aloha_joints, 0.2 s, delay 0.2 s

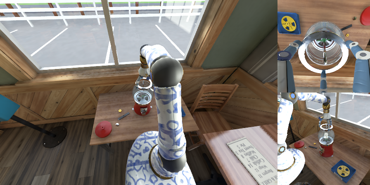R joints -12 26 -12 84 6 71 -64, 554 34 382, 0 1 -100, 44 90 0, 129, tips 0 -74 148, 62 35 147, -63 35 148. Torso joints 581. Base. Head -7 49. Camera 18 141 883, 66 -8 -75, -12 -99 0
[-0.215, 0.457, -0.211, 1.465, 0.106, 1.234, -1.126, 0.91, 0.000, -0.074, 0.148, 0.062, 0.035, 0.147, -0.063, 0.035, 0.148, 0.581, 0.000, 0.000, 0.000, -0.121, 0.849]

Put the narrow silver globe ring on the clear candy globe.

[-0.244, 0.466, -0.251, 1.487, 0.128, 1.204, -1.143, 0.80, 0.000, -0.064, 0.149, 0.048, 0.028, 0.150, -0.049, 0.027, 0.151, 0.581, 0.000, 0.000, 0.000, -0.122, 0.849]
